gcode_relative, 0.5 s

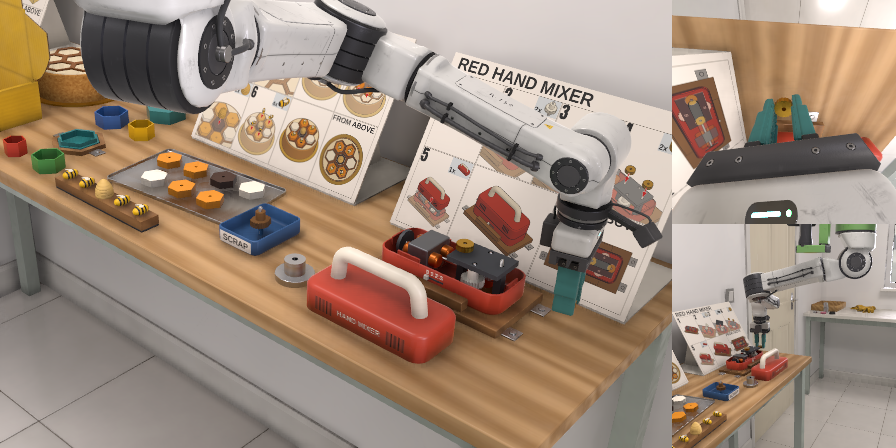R 835 -202 54, 0 0 -100, -97 -25 0, 24. Base. Camera -162 -635 722, 67 57 -48, 66 -75 3

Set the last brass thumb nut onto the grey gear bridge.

G91 G1 X-4.7 Y25.1 Z52.4 A-0.2 B-0.3 C50.3 S0.3
